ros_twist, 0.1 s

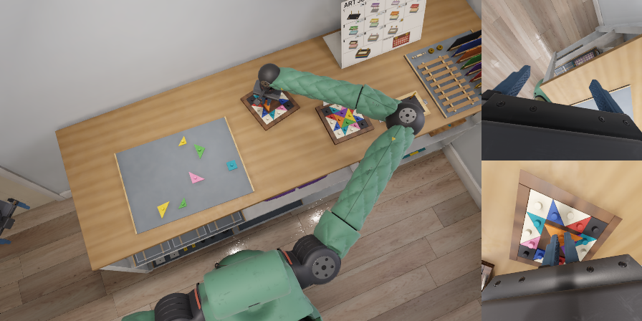R 743 -369 848, 0 0 -100, 66 75 0, 11. L 559 631 1044, 0 0 -100, 74 -67 0, 110. Camera 102 7 2222, 30 -12 -95, -38 -92 -1

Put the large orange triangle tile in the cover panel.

right_twist: {linear: {x: 0.000, y: 0.001, z: -0.060}, angular: {x: 0.00, y: 0.00, z: 0.00}}
right_gripper: {position: 0.000}
left_twist: {linear: {x: 0.000, y: 0.000, z: 0.000}, angular: {x: 0.00, y: 0.00, z: 0.00}}
left_gripper: {position: 0.110}
